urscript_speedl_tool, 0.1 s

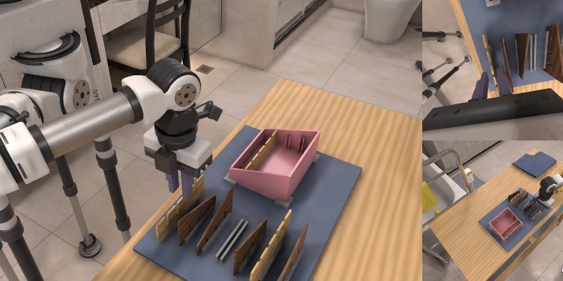R -56 545 510, 0 100 0, 85 0 -53, 20. Camera 640, 0 64 76, 100 0 0

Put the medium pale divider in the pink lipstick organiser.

speedl(in_tool([0.002, 0.002, 0.100, 0.00, 0.00, 0.00]), a=5)
rq_move(209)
